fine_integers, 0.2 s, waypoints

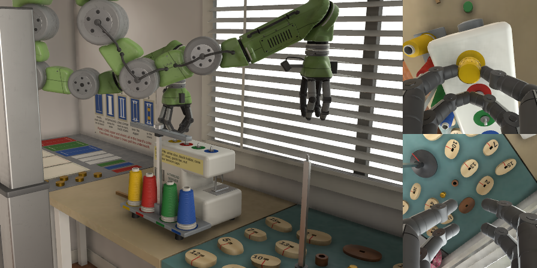R 465 -587 391, 0 0 -100, 66 75 0, 30, tips 19 -23 147, 18 23 146, -18 23 146, -18 -23 146. L 400 -108 270, 0 0 -100, 97 -26 0, 23, tips 18 18 145, 18 -21 146, -18 -4 140, -18 5 140. Base. Camera -578 -1281 606, 66 72 -22, 73 -68 1
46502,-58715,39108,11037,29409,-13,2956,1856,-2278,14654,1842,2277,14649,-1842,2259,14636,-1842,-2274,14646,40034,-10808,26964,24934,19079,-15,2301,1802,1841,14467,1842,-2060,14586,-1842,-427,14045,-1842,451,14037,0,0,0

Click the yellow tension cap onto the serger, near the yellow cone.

46516,-58706,39100,11040,29418,-19,2974,1857,-2278,14658,1842,2320,14618,-1842,2249,14641,-1842,-2298,14611,40054,-10828,25995,24927,19084,-30,832,1902,-2459,11466,1842,3890,9491,-1842,3663,10158,-1842,-3584,10283,21,-2,2
